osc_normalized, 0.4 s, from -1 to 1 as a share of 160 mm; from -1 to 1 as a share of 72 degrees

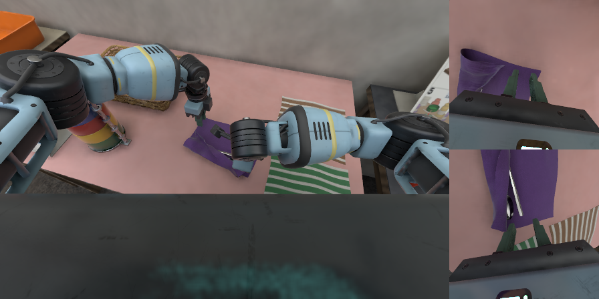R 411 -67 871, 36 -10 -93, 88 -28 37, 36. L 583 89 827, 0 0 -100, 95 -30 0, 24. Base. Head 0 60. Camera 152 0 1352, 50 0 -87, 0 -100 0

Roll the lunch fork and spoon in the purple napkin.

[-0.287, 0.107, 0.011, -0.040, -0.132, 0.000, 0.28, 0.000, 0.000, 0.000, 0.000, 0.000, 0.000, 0.57, 0.000, 0.000, 0.000, 0.000, 0.000]
